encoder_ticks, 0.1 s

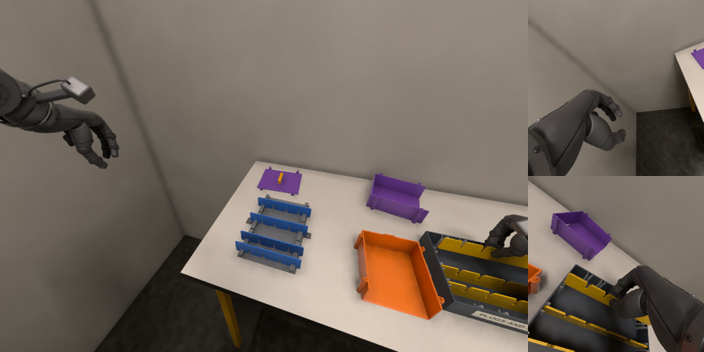R joints 131 93 -124 114 -119 58 -135, 460 -480 84, 10 -2 -100, 96 -28 10, 0, tips 14 40 124, 23 51 126, 6 53 125, -9 40 61, -20 38 54. L joints 92 72 -47 110 -111 97 -137, 476 401 274, 10 2 -99, -96 -26 -10, 23, tips 15 -28 124, 24 -65 125, 6 -65 125, -10 -40 66, -22 -39 60. Torso joints 216. Base. Camera 141 10 497, 80 10 -60, 11 -99 -1
3543,3110,641,3341,690,2713,511,0,14,40,124,23,51,126,6,53,125,-9,40,61,-20,38,54,3093,2869,1512,3299,781,3155,490,23,15,-28,124,24,-65,125,6,-65,125,-10,-40,66,-22,-39,60,216,0,0,2048

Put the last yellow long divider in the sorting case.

3540,3109,639,3342,686,2710,515,0,21,77,102,18,31,115,5,34,114,-10,40,61,-20,38,54,3093,2869,1512,3299,781,3155,490,23,15,-27,124,23,-66,125,6,-65,125,-10,-40,66,-21,-39,60,216,0,0,2048
